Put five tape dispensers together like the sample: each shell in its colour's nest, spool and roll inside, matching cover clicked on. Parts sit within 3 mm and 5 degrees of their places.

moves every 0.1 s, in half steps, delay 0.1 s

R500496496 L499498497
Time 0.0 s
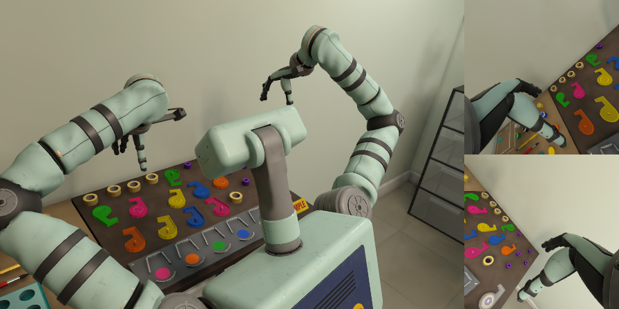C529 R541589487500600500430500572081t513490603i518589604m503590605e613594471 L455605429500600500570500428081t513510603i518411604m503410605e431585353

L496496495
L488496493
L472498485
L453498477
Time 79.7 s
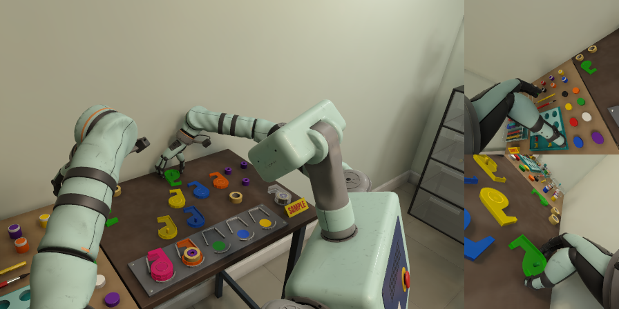C529 R464667513500600500413500450050t513508605i517570605m503570606e553624503 L442607389500600500589500454081t513510603i518411604m503410605e467597312

Rt500502500i500499500m500500499
Rt501509499i500495499m500499499
Rt501516498i500490499m500497499
Rt501516498i500489499m500496499
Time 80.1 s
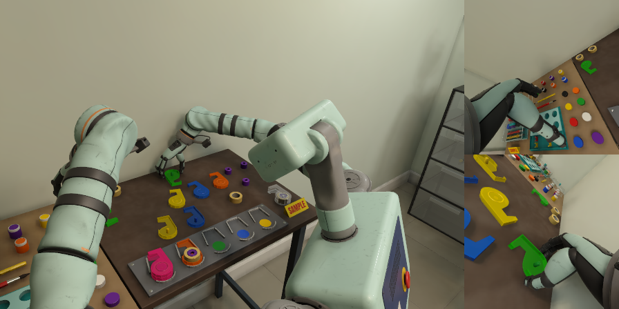C529 R464668513500600500413500450047t513510605i518569605m503568605e553624503 L442607389500600500589500454081t513510603i518411604m503410605e467598312

R502494497t501517498i499487499m500493499
R502486497
R503478499
R503470499
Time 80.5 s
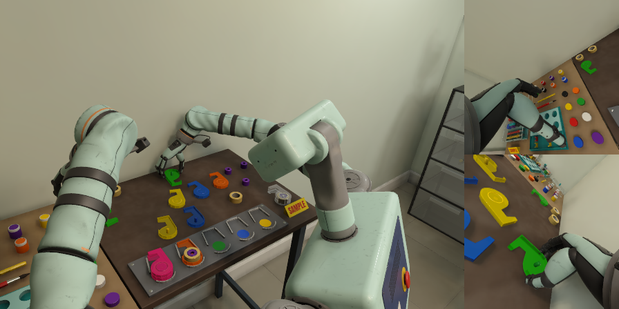C529 R464666513500600500413500450045t513510605i517568605m503567605e552623503 L442607389500600500589500454081t513510603i518411604m503410605e467597312

R502462497
R503456488500506500500
R504456479500516500500
R503460462500530500500e522464507
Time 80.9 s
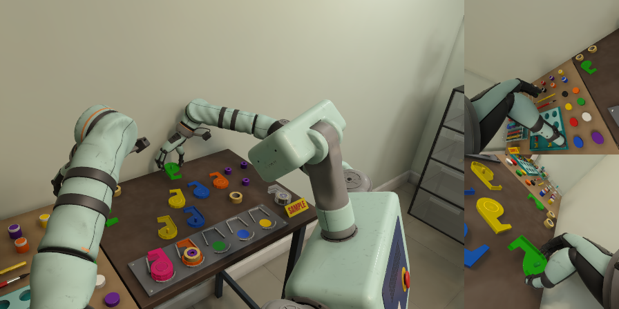C529 R464658511500600500412500453045t513510605i517568605m503566605e554618504 L442607389500600500589500454081t513510603i518411604m503410605e467597312

R503466443500542500500
R503472428500552500500
R502480418500560500500
R502486414498562499500
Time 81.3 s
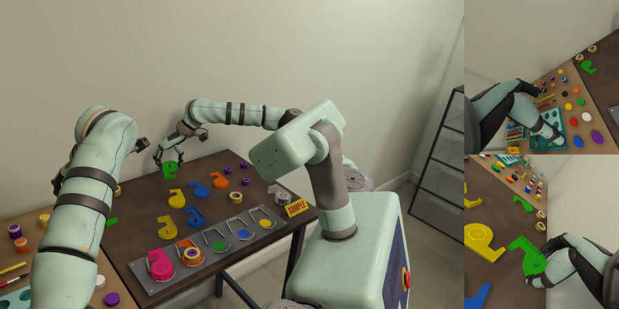C529 R464653501500600501402500480045t513510605i517568605m503566605e560610505 L442607389500600500589500454081t513510603i518411604m503410605e467597312

R502490414497564501500
R501494416500564500500
R503494417500564500500
R503494417499564502500e442452446
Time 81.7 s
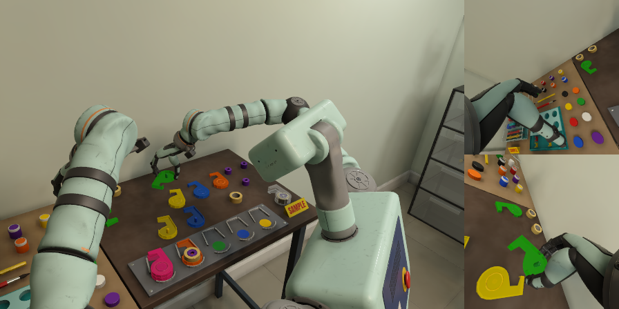C529 R464651482501600500404500527045t513510605i517568605m503566605e558600501 L442607389500600500589500454081t513510603i518411604m503410605e467597312

R500496417499564502500
R501496416498566499500
R503496417498566499500
R503496417500564500500
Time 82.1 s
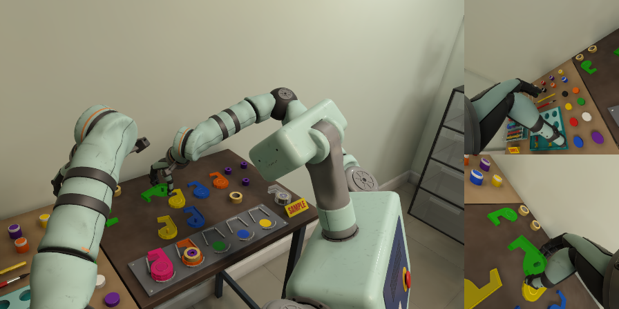C529 R465651462501600500432500573045t513510605i517568605m503566605e541587482 L442607389500600500589500454081t513510603i518411604m503410605e467597312

R503496417500564500500
R502496418500564500500
R501496420500562500500
R503496428499554502500
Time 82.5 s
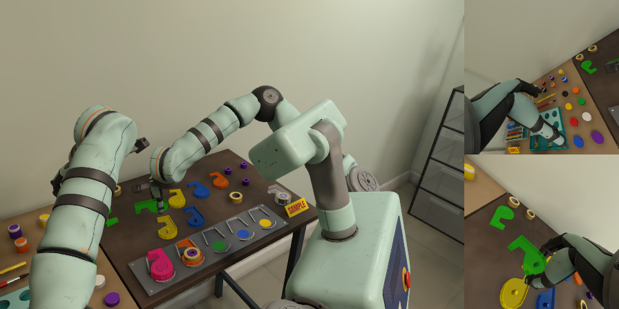C529 R465651444501600500474500597045t513510605i517568605m503566605e529581456 L442607389500600500589500454081t513510603i518411604m503410605e467597312

R505498444499542502500
R505504463500530500500
R502508478500518500500
R502504489
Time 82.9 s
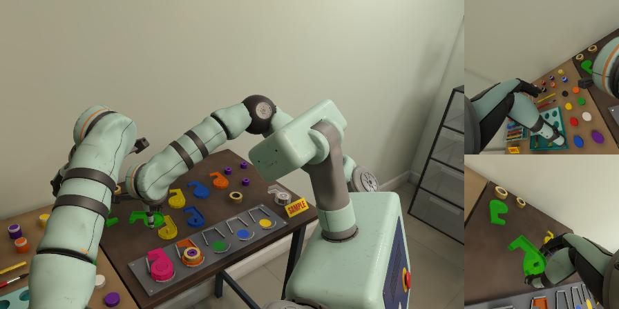C529 R465651434500600500501500600045t513510605i517568605m503566605e526581445 L442607389500600500589500454081t513510603i518411604m503410605e467597312

hold
hold
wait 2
R503498502
R504498505500502500500
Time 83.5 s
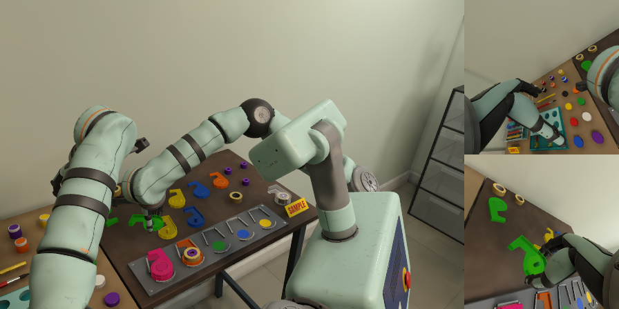C529 R465652432500600500504500600045t513510605i517568605m503566605e525582443 L442607389500600500589500454081t513510603i518411604m503410605e467597312

hold
hold
hold
B499502497
R502498501 B497507490
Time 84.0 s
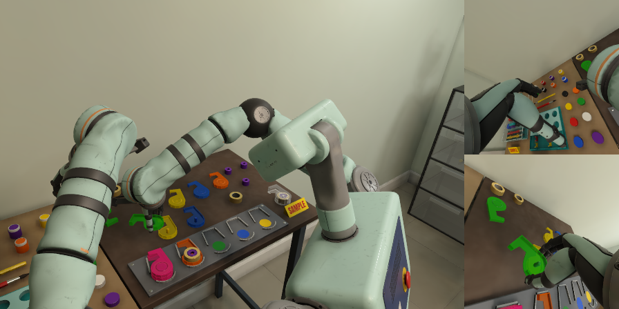C529 R465652433500600500505500600045t513510605i517568605m503566605e525582443 L442607389500600500589500454081t513510603i518411604m503410605e467597312

B495515480
B493523469
B490531459
B488538450
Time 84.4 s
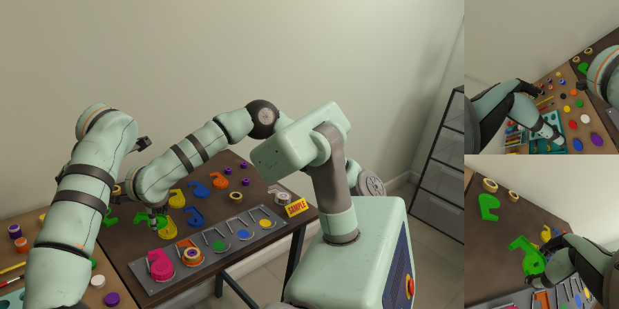C529 R468653434500600500511500599045t513510605i517568605m503566605e528582440 L443607392500600500586500449081t513510603i518411604m503410605e463597313

B487544443
B486549436
B485553430
B484556425
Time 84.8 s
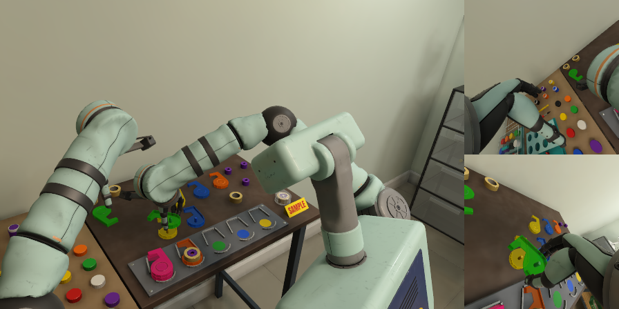C529 R478652435500600500530500595045t513510605i517568605m503566605e540582428 L445607399500600500574500433081t513510603i518411604m503410605e447597319

B484558422
B484559422
B484559423
B484557425
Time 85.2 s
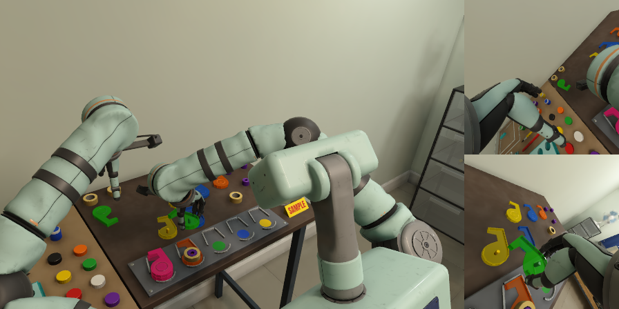C529 R489652435500600500549500587045t513510605i517568605m503566605e547582417 L449607406500600500558500419081t513510603i518411604m503410605e436597326

B484555428
B485551432
B487546438
B488540446
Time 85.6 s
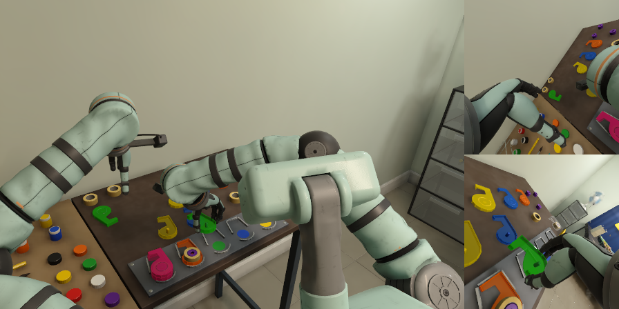C529 R501652432500600500569500572045t513510605i517568605m503566605e554582399 L455607413500600500537500407081t513510603i518411604m503410605e423597341

B490534455
B492527464
B494519474
B496511485
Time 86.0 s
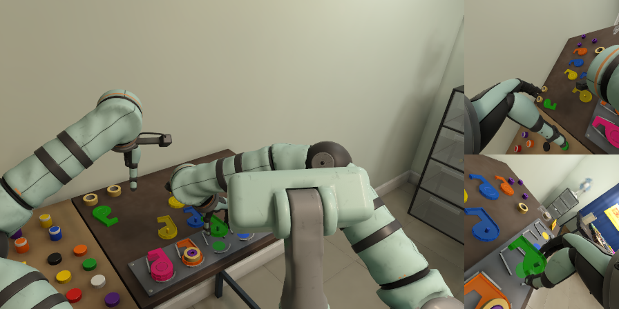C529 R507653429500600500578500563045t513510605i517568605m503566605e555582390 L459607417500600500524500403081t513510603i518411604m503410605e419597348

hold
hold
hold
hold
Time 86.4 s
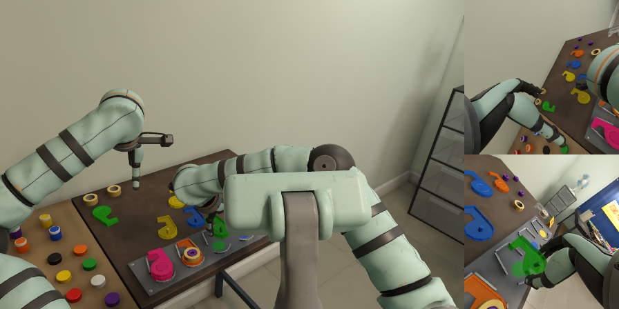C529 R508653429500600500579500562045t513510605i517568605m503566605e555582390 L460607417500600500523500403081t513510603i518411604m503410605e418597348

hold
hold
hold
hold
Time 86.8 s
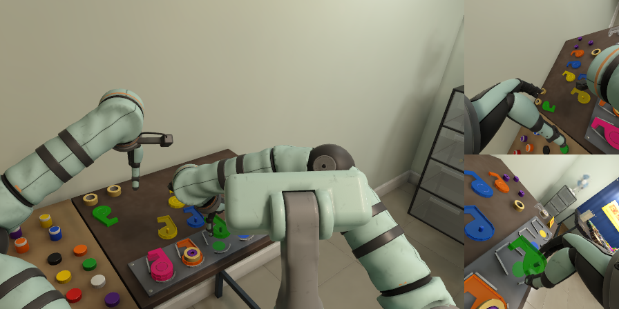C529 R508652429500600500579500562045t513510605i517568605m503566605e555582390 L460607417500600500523500403081t513510603i518411604m503410605e418597348

R504508498
R504520498
R504532498500502500500
R504536498
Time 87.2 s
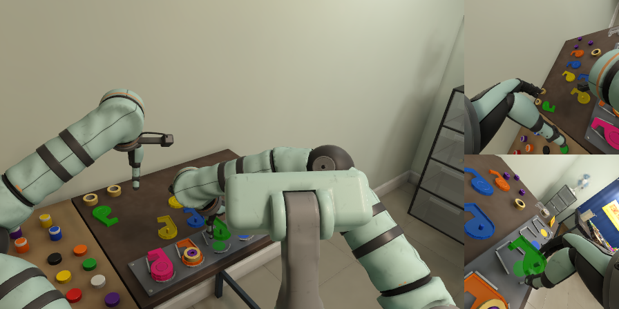C529 R508655428500600500579500562045t513510605i517568605m503566605e555583390 L460607417500600500523500403081t513510603i518411604m503410605e418597348

R504528498
R503518499
R501508498
R502500497
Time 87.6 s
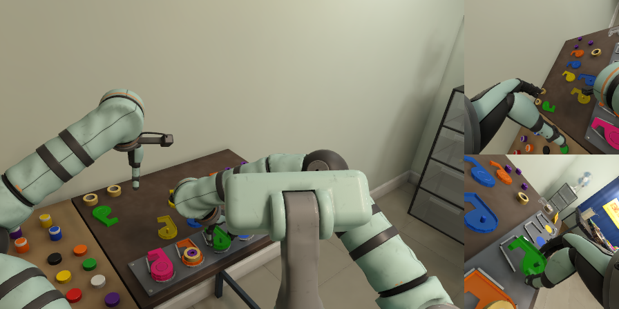C529 R508662429500600500579500561045t513510605i517568605m503566605e554587392 L460607417500600500523500403081t513510603i518411604m503410605e418597348

hold
hold
R498498503499502502500
R495500508499504502500
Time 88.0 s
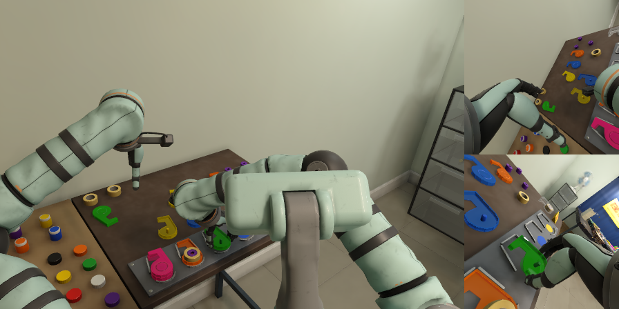C529 R508662428500600500579500561045t513510605i517568605m503566605e554586392 L460607417500600500523500403081t513510603i518411604m503410605e418597348

R497502505502504501500
R502502501
R503502499
R504504498
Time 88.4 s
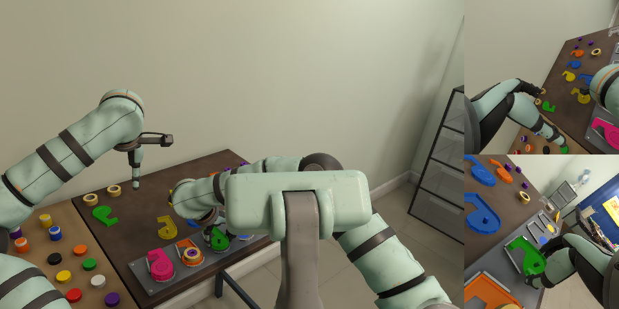C529 R507663430500600500581500559045t513510605i517568605m503566605e552588392 L460607417500600500523500403081t513510603i518411604m503410605e418597348

R504506498
R503506499t500513499i500491499m501496500
R501506498t500504500i500497500m500499500
R501504498t500499500i500501500m500501500
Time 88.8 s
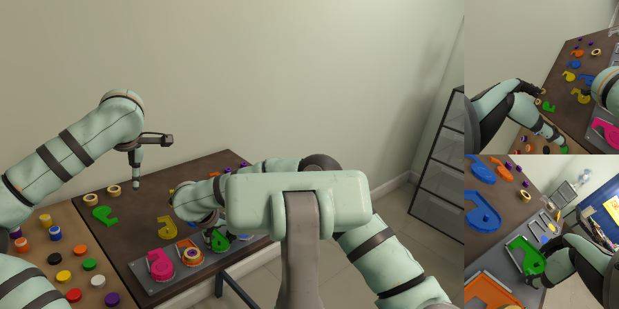C529 R507665430500600500581500559045t512510605i518568605m503567605e552589392 L460607417500600500523500403081t513510603i518411604m503410605e418597348

Rt500499500m500501500
Rt500499500i500502500m500502500
Rt500498500i500503500m500503500
Rt500495500i500506500m500506500
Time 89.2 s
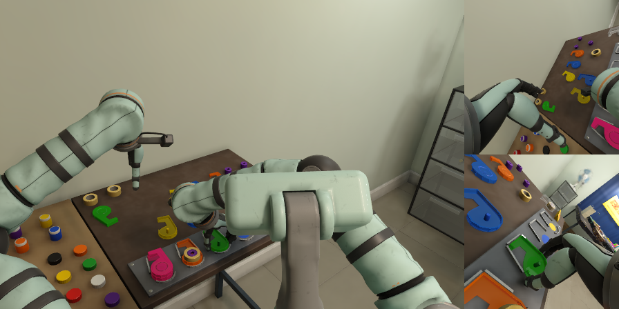C529 R507666430500600500581500559049t512507605i518569605m503568605e552590392 L460607417500600500523500403081t513510603i518411604m503410605e418597348

Ri500506500m500507500
Rt500498500i500506500m500507500
Rt500499500i500506500m500507500
R504490498
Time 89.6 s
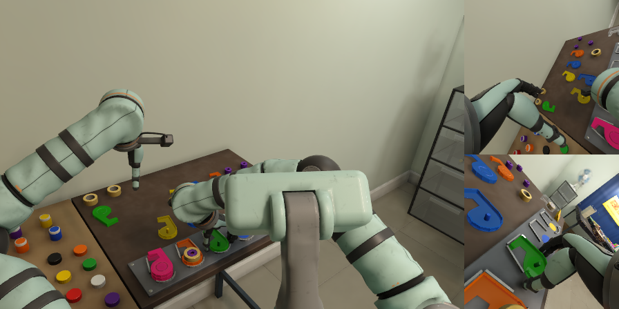C529 R507666430500600500581500559060t512504605i518576606m503575605e552590392 L460607417500600500523500403081t513510603i518411604m503410605e418597348

R504478498m500504501
R503464499i500498500m500500501
R502456497i500497500m500497500
R502452497
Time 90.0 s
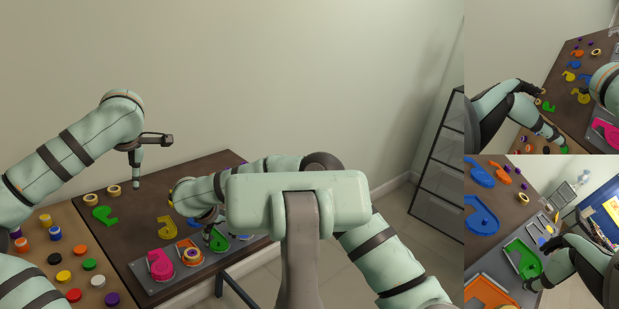C529 R507659430500600500581500559062t512503605i518577605m503578606e553586391 L460607417500600500523500403081t513510603i518411604m503410605e418597348

R503456499
R503468499
R503480499
R503488499
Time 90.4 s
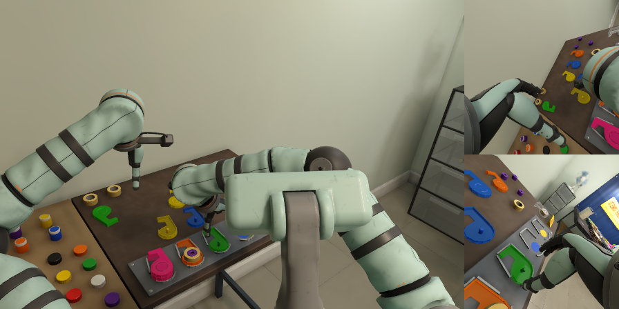C529 R507653430500600500581500559060t512503605i518576605m503576605e554583389 L460607417500600500523500403081t513510603i518411604m503410605e418597348

hold
hold
hold
B503498502
B511493507
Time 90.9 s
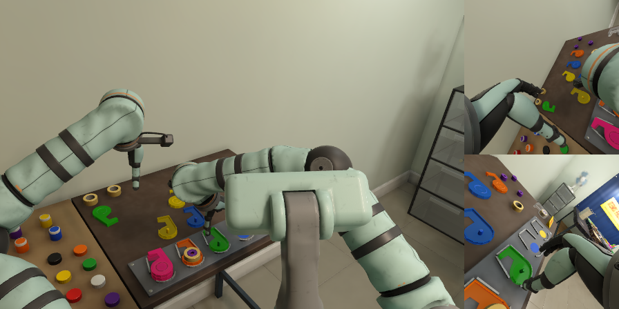C529 R507652430500600500581500559060t512503605i518576605m503576605e554583390 L460607417500600500523500403081t513510603i518411604m503410605e418597348

B522487514
B533481520
B542475525
B549471530
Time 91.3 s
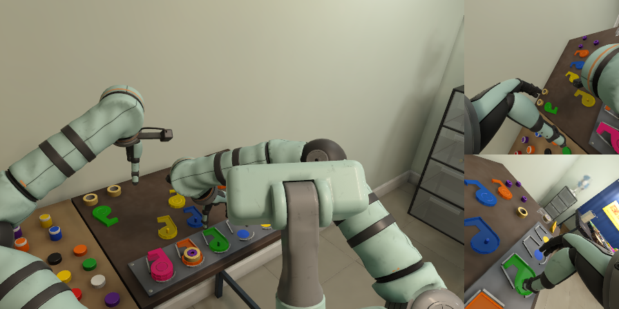C529 R504652440500600500578500563060t512503605i518576605m503576605e553583406 L458607425500600500528500404081t513510603i518411604m503410605e420598357

B553470533
B553470533
B551471531
B546473528
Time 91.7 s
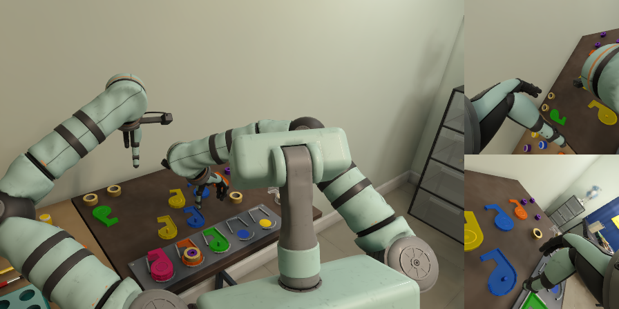C529 R498653459500600500572500569060t512503605i518576605m503576605e549583425 L453607440500600500536500407081t513510603i518411604m503410605e420597366

B539477524
R503494495500500500500 B529483518
B518489511
R501494491
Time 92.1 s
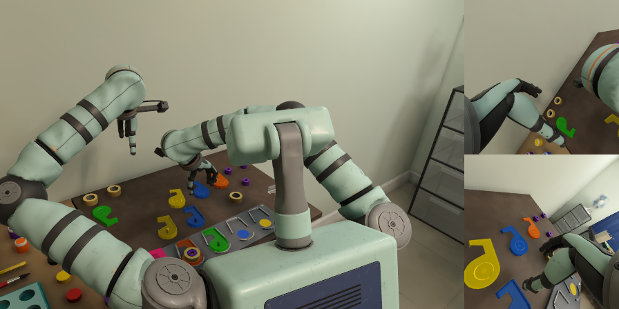C529 R491653476500600500566501575060t512503605i518576605m503576605e545583446 L447607454500600499543500410081t513510603i518411604m503410605e421597376

hold
hold
hold
hold
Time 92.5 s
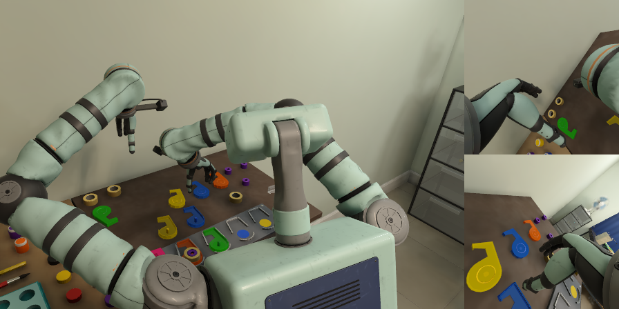C529 R490652475500600500566500575060t512503605i518576605m503576605e544583446 L447607452500600500543500410081t513510603i518411604m503410605e421597376

hold
hold
hold
R503496495500494500500
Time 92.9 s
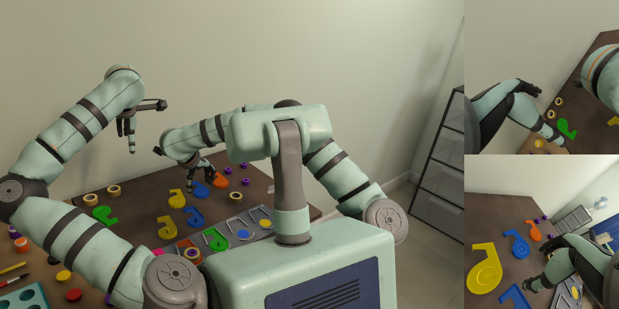C529 R490652476500600500566500575060t512503605i518576605m503576605e545583446 L447607453500600500543500410081t513510603i518411604m503410605e421597377

R503498495500484500500
R504498493500470500500
R504498490500458500500
R502496485500446500500
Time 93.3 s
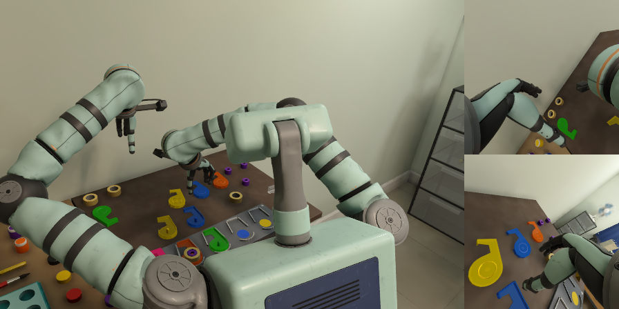C529 R490653475500600500556500583060t512503605i518576605m503576605e547582448 L447607453500600500543500410081t513510603i518411604m503410605e421597377

R502496482500440500500
R503498483499438502500
R502498485499436502500 L503498499
R502498485500436500500
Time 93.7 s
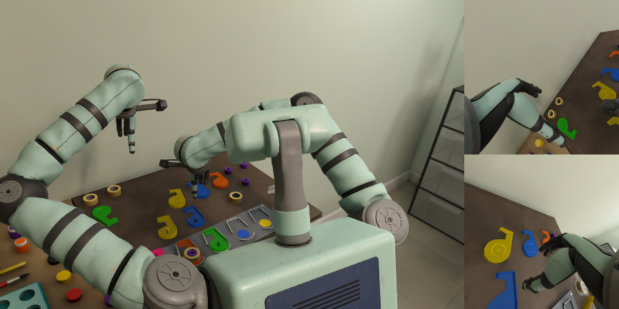C529 R490653471500600500510500600060t512503605i518576605m503576605e559581456 L447607453500600500543500410081t513510603i518411604m503410605e421597377

R503498483500438500500
R502498482499438502500
R502498482499436502500
R503498483500436500500
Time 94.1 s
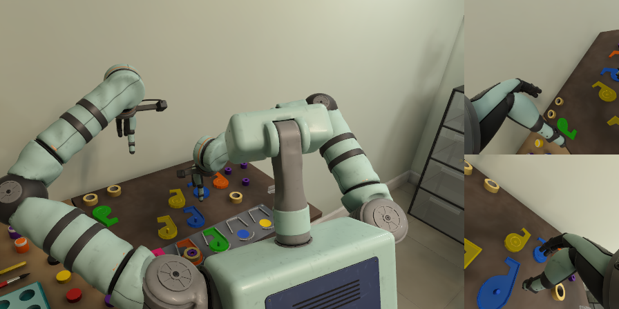C529 R490653468500600500468500595060t512503605i518576605m503576605e567584463 L447607453500600500543500410081t513510603i518411604m503410605e421597377

R503498483500438500500
R502498485500438500500
R502498485499436502500
R503498483497436501500
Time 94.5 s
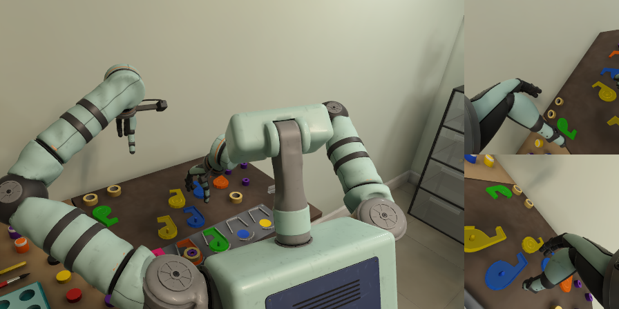C529 R490653465500600501427500569060t512503605i518576605m503576605e577592470 L447607453500600500543500410081t513510603i518411604m503410605e421597377

R502498482498436499500
R502498482500436500500
R503498483500436500500
R502498482500436500500
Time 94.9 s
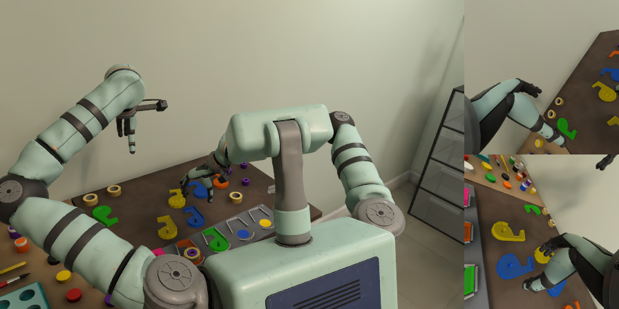C529 R490653461500600500402500521060t512503605i518576605m503576605e585603475 L447607453500600500543500410081t513510603i518411604m503410605e421597377

R501498484500436500500
R501504484500436500500
R502508482500438500500
R502514485500444500500
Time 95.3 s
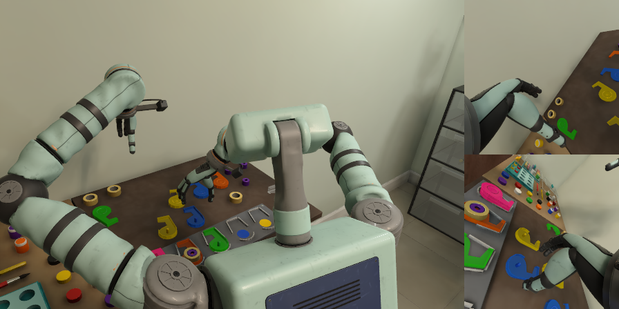C529 R490654457500600500404500473060t512503605i518576605m503576605e584612478 L447607453500600500543500410081t513510603i518411604m503410605e421597377

R503516488500454500500
R503518492500470500500
R502516494500482500500
R502512497
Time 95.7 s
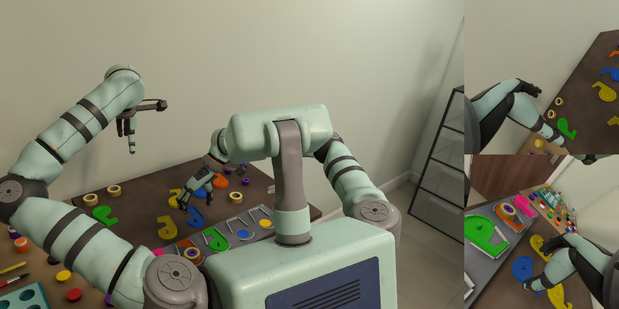C529 R490657455500600500415500447060t512503605i518576605m503576605e581618478 L447607453500600500543500410081t513510603i518411604m503410605e421597377

R501508498
R501502498502500501500
hold
hold
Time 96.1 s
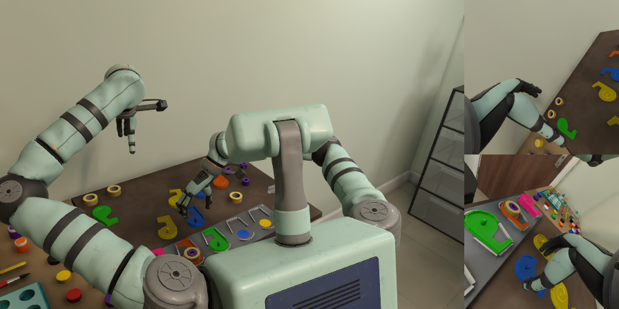C529 R490660455500600500417500444060t512503605i518576605m503576605e580620478 L447607453500600500543500410081t513510603i518411604m503410605e421597377

R499512497
R498526496t500502500i500498500m500497500
R499530497t500507500i500492500m500491500
R501528498t501500500i501500500m500499500
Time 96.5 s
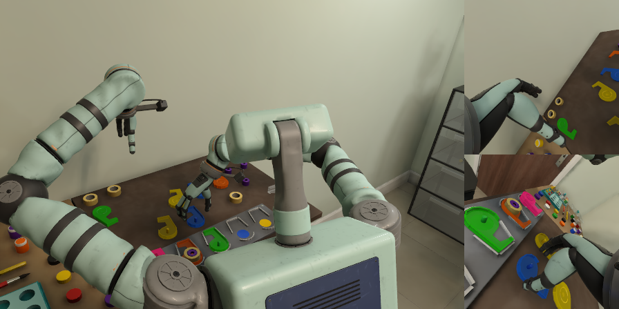C529 R489664455500600500417500444058t512504605i518575605m503574605e580623478 L447607453500600500543500410081t513510603i518411604m503410605e421597377

R503518499t501505500i500497500m500499500
R504506498t500501500m500498500
Rt500503500i500496500m500495500
Rt500504500i500496500m500495500
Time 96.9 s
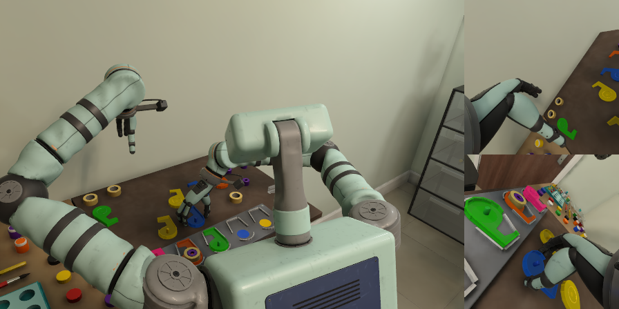C529 R490667455500600500417500444050t513508605i518571606m503570605e580624478 L447607453500600500543500410081t513510603i518411604m503410605e421597377

Ri500495500m500496500
Rt500500499i500500499m501500500
R501498498t500507500i500497500m500498500
Rt500514498i500493499m500496499
Rt501517498i500490499m500495499
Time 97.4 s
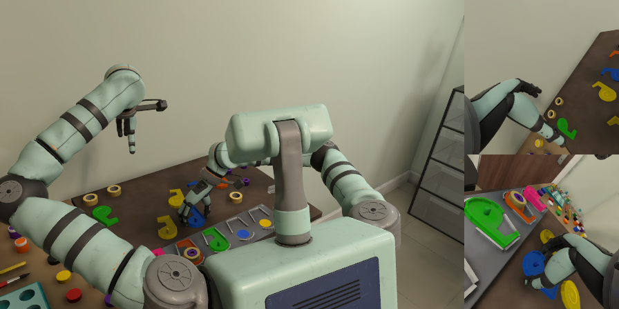C529 R490668455500600500417500444046t513509605i518569605m503568605e580624478 L447607453500600500543500410081t513510603i518411604m503410605e421597377

Rm500494499
R501492498t501517498i499488499m500492499
R501484498
R503474499
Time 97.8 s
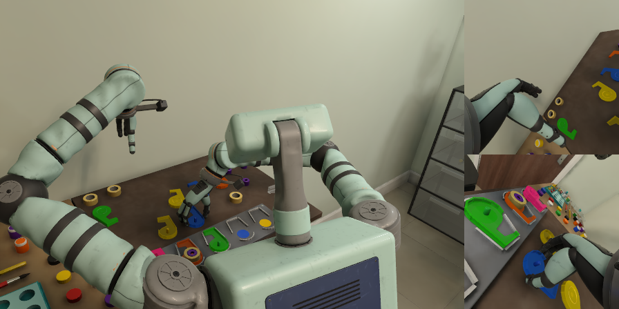C529 R489667454500600500417500444044t513511605i518568605m503567605e580624478 L447607453500600500543500410081t513510603i518411604m503410605e421597377

R503464499
R507458497
R513456494
R529462488500498500500
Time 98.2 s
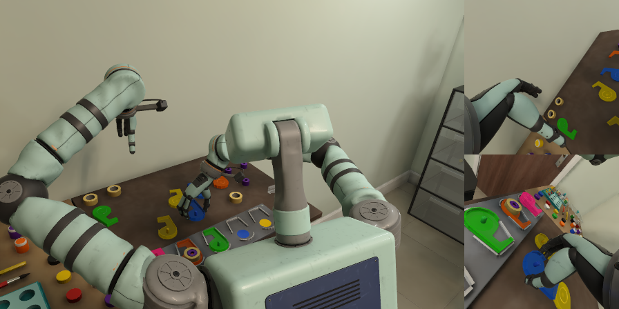C529 R490659454500600500417500444044t513510605i518567605m503566605e581619478 L447607453500600500543500410081t513510603i518411604m503410605e421597377

R547470482500496500500
R564480477498496499500e553486503
R575490472498496499500e566488501
R579500469500494500500
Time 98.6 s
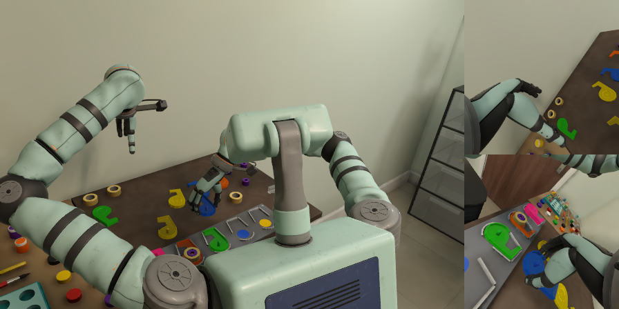C529 R499654451500600500418500442044t513510605i518567605m503566605e588616479 L447607453500600500543500410081t513510603i518411604m503410605e421597377

R580512470
R575518472498496499500
R564520474498496499500
R548520481498496499500
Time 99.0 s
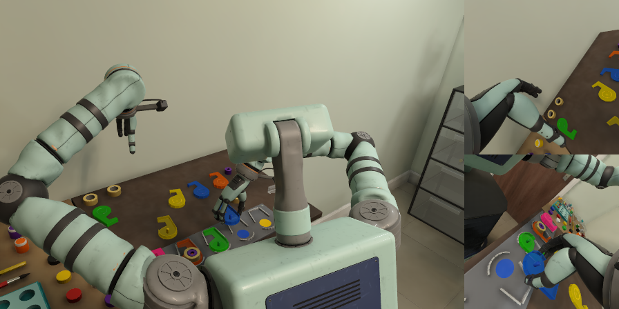C529 R517657444499600500420500439044t513510605i518567605m503566605e607616477 L447607453500600500543500410081t513510603i518411604m503410605e421597377

R531518489
R516514494
R508510495
R502506497
